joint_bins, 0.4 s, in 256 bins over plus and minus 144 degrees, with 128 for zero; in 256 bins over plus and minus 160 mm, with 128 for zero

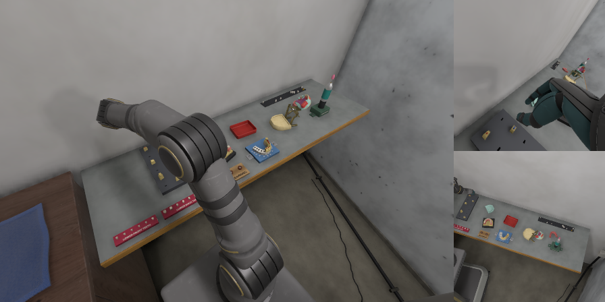R joints -3 26 8 85 -50 62 124, 588 -31 125, 35 2 -94, 9 -100 1, 12, tips 13 22 104, 12 57 106, 5 36 62. Torso joints 456. Base. Head -39 48. Camera 1 109 608, 52 -43 -74, -63 -78 0

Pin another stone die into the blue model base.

124 138 127 120 128 131 135 37 128 128 128 128 128 128 128 128 128 128 128 128 128 128 128
